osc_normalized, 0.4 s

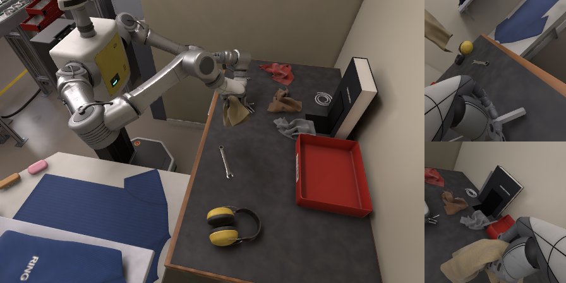R 716 -227 1202, 0 0 -100, 93 36 0, 0, tips 19 50 132, 25 60 135, 6 58 134, -11 56 130. L 709 47 956, 13 0 -99, 2 100 0, 0, tips 18 -40 122, 19 -62 124, 7 -49 67, -11 -46 60. Base. Camera 789 -873 1820, -14 61 -78, 98 21 -1

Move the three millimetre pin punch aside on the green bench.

[0.000, 0.000, 0.000, 0.000, 0.000, 0.000, 1.00, 0.000, 0.000, 0.000, 0.000, 0.000, 0.000, 0.000, 0.000, 0.000, 0.000, 0.000, 0.000, -0.078, 0.115, -0.006, -0.016, 0.041, 0.383, 1.00, 0.000, 0.006, 0.000, 0.000, 0.000, 0.000, 0.000, 0.000, 0.000, 0.000, 0.000, 0.000, 0.000, 0.000, 0.000]
